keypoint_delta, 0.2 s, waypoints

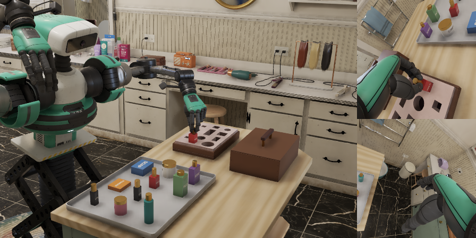R -332 262 1033, 0 100 0, 63 0 -77, 96, tips 15 -12 123, 21 106 124, 4 106 125, -13 107 122, -28 104 102. L 64 588 1604, 6 100 -4, -36 6 93, 5, tips 15 -37 123, 24 -56 124, 7 -59 125, -10 -43 56, -22 -42 51. Base. Camera 691, 0 32 95, 100 -1 0

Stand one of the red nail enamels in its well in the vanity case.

R500500500 L500509500501499495498499504t500481493i499506498m499514493r500500500l501501500 B500500500
